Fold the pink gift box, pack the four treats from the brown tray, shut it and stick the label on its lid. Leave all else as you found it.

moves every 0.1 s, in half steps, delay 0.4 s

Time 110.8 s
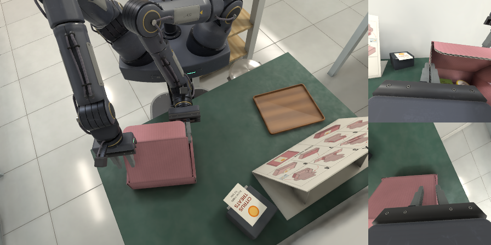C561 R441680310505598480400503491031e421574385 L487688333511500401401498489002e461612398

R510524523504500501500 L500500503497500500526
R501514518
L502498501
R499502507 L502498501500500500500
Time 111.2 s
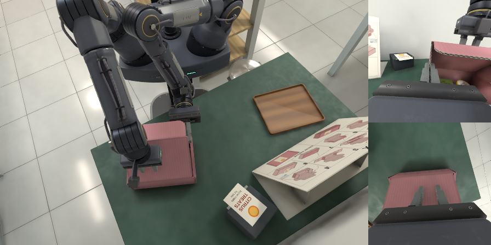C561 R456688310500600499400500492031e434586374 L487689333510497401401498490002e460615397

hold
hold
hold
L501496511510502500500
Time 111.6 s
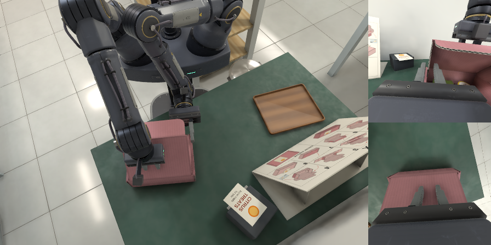C561 R457690313500600500400500492031e435586373 L487689333510496401401498490027e459616397

L503490525527504498500
L500484541541504500500
L500480554551506500500e556370545
L499474566554504502500
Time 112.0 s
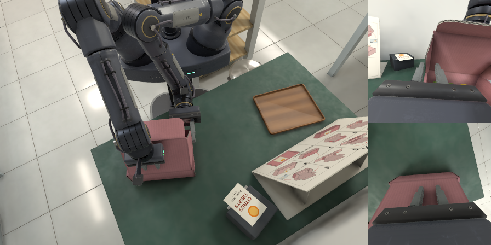C561 R457691313500600500400500492031e435586373 L487689333510497401401498490028e459616397

L494468575553498504500
L481454562550496504500
L465438538546496503492
L439446503532500505500
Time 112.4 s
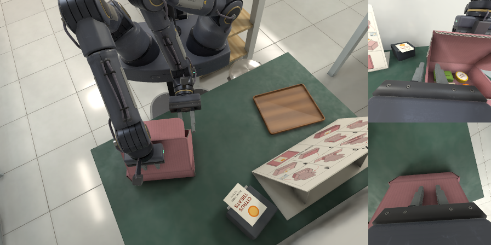C561 R457690313500600500400500492031e435586373 L487685343506529404400501494028e467596403

L415468468519502505488
L422488453
L441498461
L466500478
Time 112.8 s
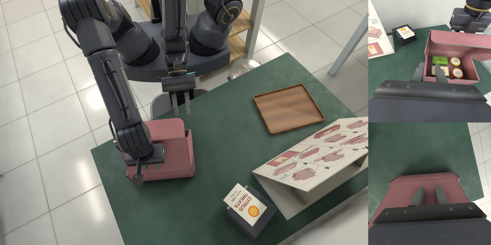C561 R457690313500600500400500492031e435586373 L482674353507560420400501492028e488568424

hold
L500498500
hold
hold
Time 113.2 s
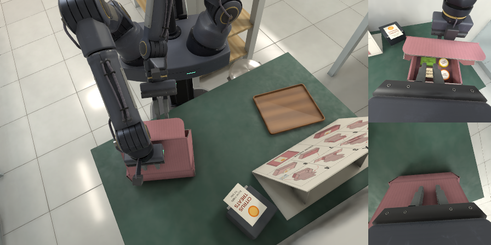C561 R457691313500600500400500492031e435586373 L467672345506564424400500493016e485569427

hold
R501498506 L501514498
R499500507 L501528496
R499502507 L501534493
R499502507 L500534490
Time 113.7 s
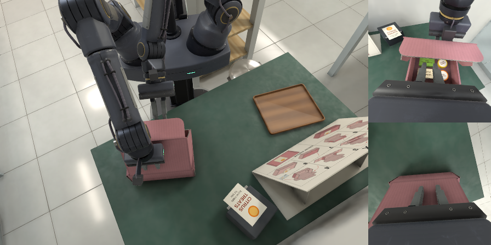C561 R457690313500600500400500492031e435586373 L466672344506564423400500493016e484569427

L501532486
R501502508 L504530482
R501504508 L504528482
R500506510 L504528482
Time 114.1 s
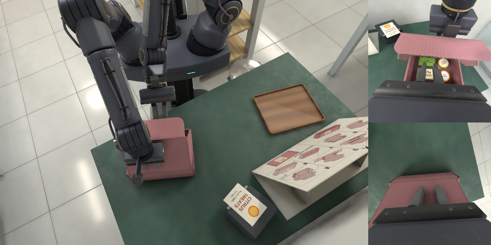C561 R457691314500600500400500492031e435586373 L466678342506564423400500493016e480572424

R500510510 L502530491
R501512511 L501532506
R500514513 L499534514
R500514513 L499532517
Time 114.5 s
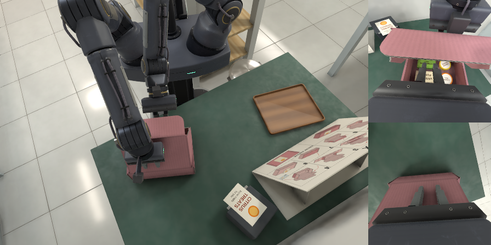C561 R457692315500600500400500492031e435586374 L466685338506564423400500493016e477577418

R500514513 L501532518
R500514510 L499530520
R501512508 L499518527
R501508506 L500504536
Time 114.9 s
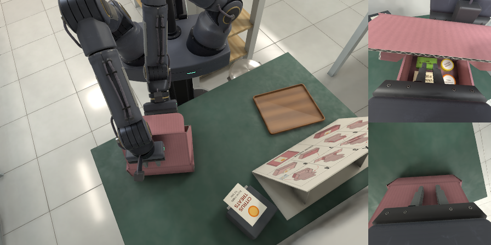C561 R456695317500600500400500492031e435586374 L466692339506564423400500493016e474582413

R501504506 L499490537
L498484534
L499488520
L501494508
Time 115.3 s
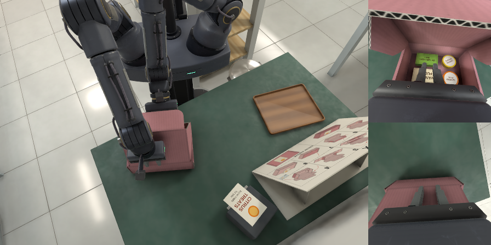C561 R456698318500600500400500492031e436586373 L466698345506564423400500493016e471585412

hold
hold
R498476493 L495500522512500502515
R489454481497502500500 L486500543524500501533
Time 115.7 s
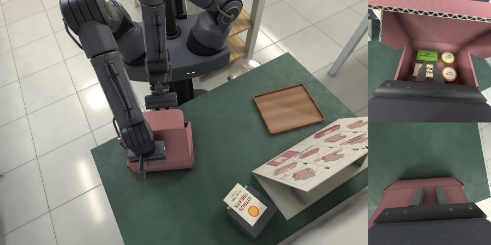C561 R456698318500600500400500492031e436587373 L466695349506564423400500493016e471583416

R468442472491502505500 L482502555532500502500e517472534
R445442469484502513500 L480508558532500502540
R431448471482504516500 L476526553530498504540
R426452471479504517500 L475546544527494504529
R424456473478504518500 L485564522519494502500
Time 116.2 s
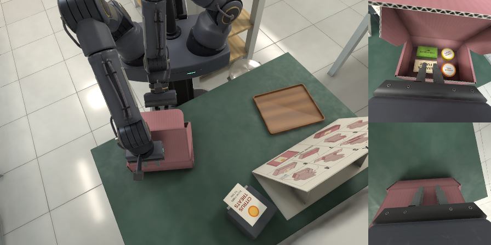C561 R454692316499600499400499493031e434584375 L464696355505573431400500493020e473579420

R426456474479504519500 L494566501e455548477
R426454474479504517500 L501544483503500500500e468538482
R425454476476502517500 L504516470e495518478
R432458489473494512500 L506500464
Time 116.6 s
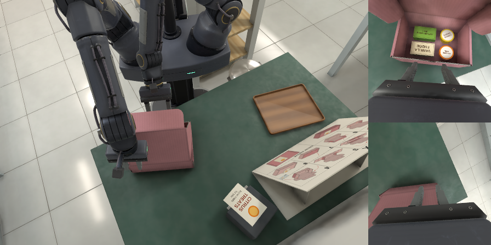C561 R439681309488598485401487496031e432578381 L459703365505585448400500490071e473581416

R445464505469486504500 L507498465
R460474522468478495500 L506498464
R479484532472472490500 L504498463
R490490538474470487500 L504498463
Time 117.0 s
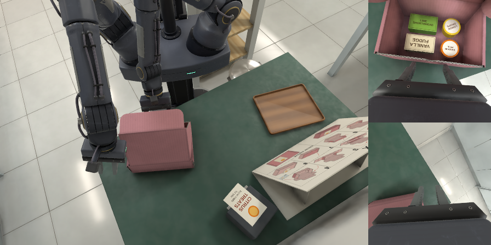C561 R423672303476592469403475501031e430573388 L459711360505587450401500490071e470586412

R494494539474470487500 L506500464
R495494542473470486500 L506500467
R496492543474468484500 L507496472499498502492
R495490542476468486500 L511486496
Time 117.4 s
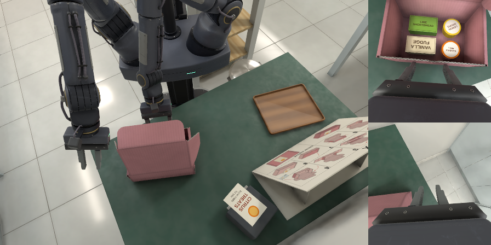C561 R416668307485584449403477492031e422567397 L459711353505587450401500490071e472587407

R495488542474470487500e427506534 L518470519497500500484
R502492545473470486500 L535446520488502498500
R515500548476470486506 L555426508477500497493
R539514538483478489500 L562416499470500496500
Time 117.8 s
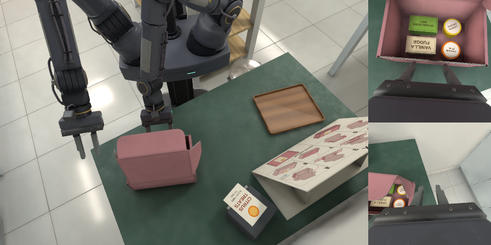C561 R414667316507573432405484473031e407564407 L461711346505587450401500489071e476588401

R558528526489486494509 L567414489465502495496
R560528515 L570422479458506495500
R545522508498498499500 L568432472454510494500
R523512506 L559442470451512494500
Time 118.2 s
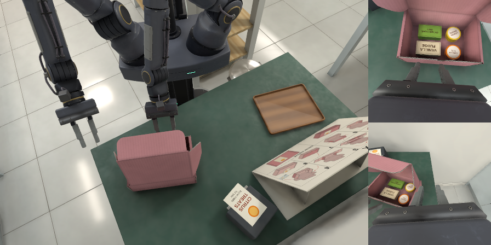C561 R414666325529558424412486455031e395566412 L467700348506582443401500490048e477581411

L551452471452514493496
L539464477459512493500
R502498501 L531474484470510496500
L516486492483506499500
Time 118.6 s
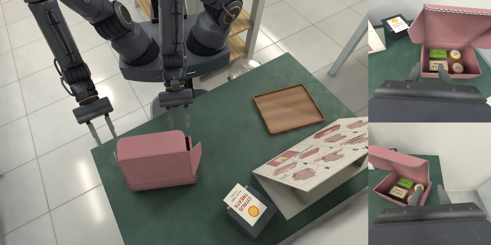C561 R425671328536553423414487450040e398568403 L482684344505562421400501494044e487573413

R503498502
L502498501
hold
hold
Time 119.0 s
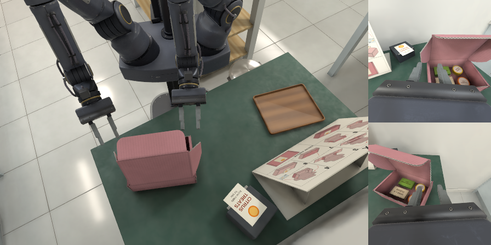C561 R426672329536553423414487450040e398568402 L490675339500536407400504502040e488577405

hold
R503498500
R504498501
hold
hold
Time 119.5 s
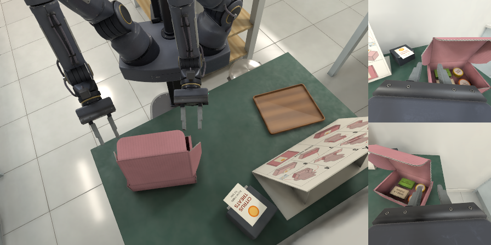C561 R426672329536553423414487450040e398568403 L491675338499534406400504503040e488578404

hold
R502498497502502501500 L508496493502514497500
R503498492504502501500 L518494484506530492500
R506498489507502501500 L526494477509540489500
R503500490508504499500 L526494477509546489500
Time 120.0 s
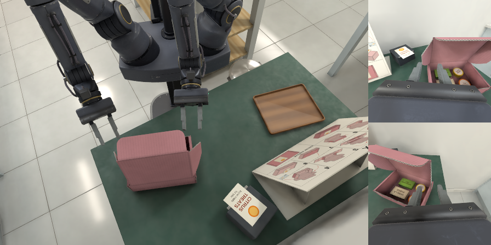C561 R426672329536553423414487450040e398568402 L491675338499534406400504503040e488578404

R503500487508504499500 L524494476509550489500
R505504484507502501490 L524496473510548487491
R513514474504502501500 L509506469506530489500
R515524468502500501484 L492518465501512496484
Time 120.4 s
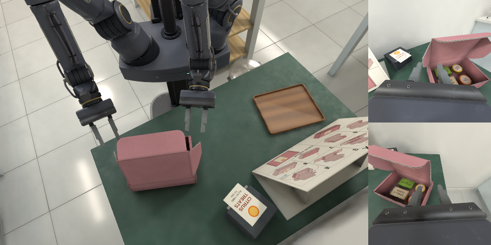C561 R427672327535556425414488451040e399568403 L494674335484538409403509521040e499575401

R513526467500500500500 L481520467500504500500
R511522473500500500470 L482516471500502500466e480520477
R510512487 L490508484e484512488
hold
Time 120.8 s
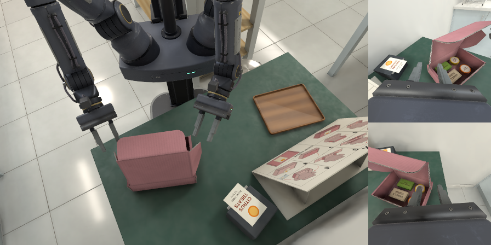C561 R428674323534559427413491452040e400569400 L498674328461545420414514550040e518573398

hold
hold
Le520500498
Le542498498
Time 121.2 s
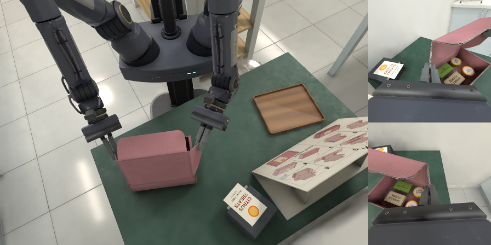C561 R431678316534560427413491452002e403572392 L495678322459546421416514552003e514577393

Le551500497
Le552502495
R503498502503504500500 L499498502503492502500e528500500
R506496499507512498500 L493496499505478507500
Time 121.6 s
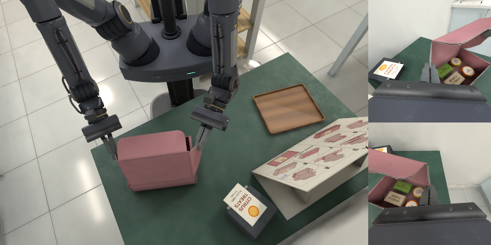C561 R431678317533560427413491452002e403572392 L495678322460545421415514551002e516577393

R510494497510520497500 L488496498508466509500
R511494496512526497500 L484494498511458509500
R512494494511528496500 L484494498511452509500
R512496497508528496500 L481496498508450509500
